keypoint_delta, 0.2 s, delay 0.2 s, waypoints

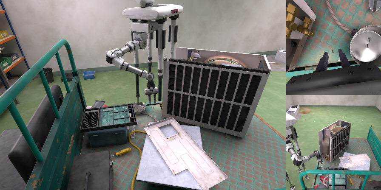R 55 816 1216, 7 96 -28, -97 0 -23, 33. Camera 891, -2 52 85, 100 4 0

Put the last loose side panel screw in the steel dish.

R507542504505500500497500498
